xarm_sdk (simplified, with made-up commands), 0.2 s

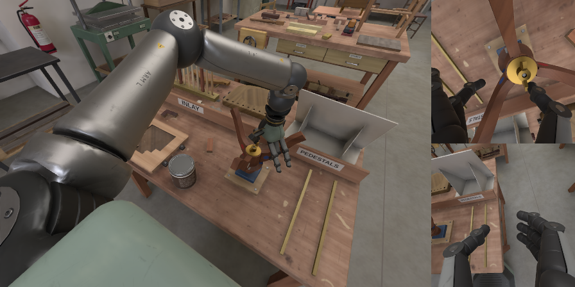R 503 -366 1126, 70 9 -71, -3 -99 -15, 48, tips 0 -33 145, 23 32 147, 0 32 147, -23 32 147. L 603 136 986, 1 1 -100, 47 88 1, 74, tips 0 52 145, 23 -103 129, 0 -40 146, -23 -102 129. Base. Head 33 48. Camera 122 45 1518, 56 37 -74, 55 -84 0
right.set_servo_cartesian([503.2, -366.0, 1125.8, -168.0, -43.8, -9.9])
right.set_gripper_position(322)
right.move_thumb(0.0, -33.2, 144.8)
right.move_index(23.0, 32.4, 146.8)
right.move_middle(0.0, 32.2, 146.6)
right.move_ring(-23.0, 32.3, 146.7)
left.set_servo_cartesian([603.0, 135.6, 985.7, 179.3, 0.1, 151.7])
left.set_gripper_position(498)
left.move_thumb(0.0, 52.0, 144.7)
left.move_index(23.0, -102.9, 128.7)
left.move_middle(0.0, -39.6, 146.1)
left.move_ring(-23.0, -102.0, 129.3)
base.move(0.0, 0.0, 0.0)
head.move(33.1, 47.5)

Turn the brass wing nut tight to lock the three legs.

right.set_servo_cartesian([503.1, -367.2, 1125.4, -167.8, -43.8, -10.0])
right.set_gripper_position(327)
right.move_thumb(0.0, -33.9, 145.6)
right.move_index(23.0, 32.3, 146.9)
right.move_middle(0.0, 32.1, 147.0)
right.move_ring(-23.0, 32.1, 147.0)
left.set_servo_cartesian([600.7, 126.1, 986.6, 179.7, 0.3, 150.8])
left.set_gripper_position(385)
left.move_thumb(0.0, 22.0, 141.7)
left.move_index(23.0, -103.1, 129.4)
left.move_middle(0.0, -39.2, 146.1)
left.move_ring(-23.0, -102.1, 129.1)
base.move(-0.2, -0.1, 0.0)
